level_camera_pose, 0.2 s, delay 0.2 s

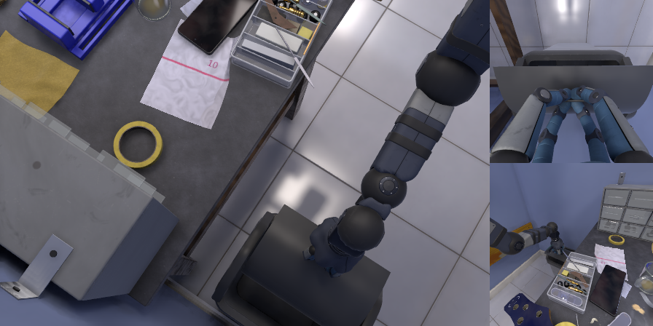R 161 1030 43, -7 99 -11, 20 -10 -97, 4, tips 0 -10 146, 9 -1 146, -1 11 146, -11 1 146. Camera 1561, 0 98 22, 100 0 0
R540758261493599489520490403004t500500500i500500500m500500500r500500500

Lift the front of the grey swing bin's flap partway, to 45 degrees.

R540757261495599492520493402005t500499500i501500500m500501500r499500500
